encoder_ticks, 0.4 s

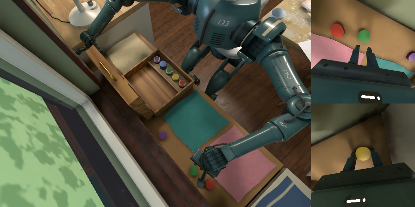R joints 97 43 -119 54 -73 67 -164, 604 -422 14, 13 -3 -99, -16 -99 1, 42. L joints 110 55 -123 75 -79 68 -153, 558 420 65, 16 4 -99, 17 -99 -1, 22. Torso joints 263. Base. Camera 635 324 829, -14 -33 -93, -77 63 -10
3154,2541,689,2658,1216,2806,183,42,3296,2670,647,2904,1146,2827,303,22,263,0,0,2048

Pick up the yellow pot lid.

3228,2580,687,2755,1191,2850,237,33,3296,2670,647,2904,1147,2827,303,22,263,0,0,2048
